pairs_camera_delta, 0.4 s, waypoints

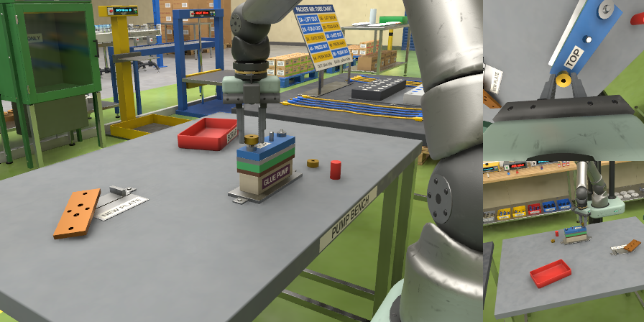R 20 -50 933, 1 95 32, 100 -2 0, 29. Base. Camera 383, -1 -95 -32

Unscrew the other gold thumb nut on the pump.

position x=-1 y=+0 z=+1 rotation rx=+0.4 ry=+23.1 rz=+7.9 grip=+13
